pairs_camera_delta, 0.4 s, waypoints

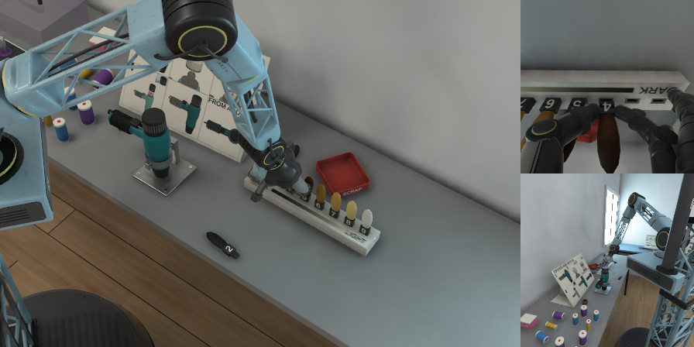R 73 27 1810, 25 34 91, -78 -49 39, 18, tips 0 -22 175, 30 95 176, 0 20 177, -30 95 176. Base. Camera 1456, 1 -65 -76

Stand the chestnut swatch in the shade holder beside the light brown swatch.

position x=-1 y=+0 z=+0 rotation rx=+0.1 ry=+0.0 rz=+0.1 grip=-1 thumb thumb_x=+0 thumb_y=-1 thumb_z=+0 index index_x=+0 index_y=+1 index_z=+0 middle middle_x=+0 middle_y=+1 middle_z=+0 ring ring_x=+0 ring_y=+0 ring_z=+0 | base forward=+0 left=+0 turn_left=+0.0
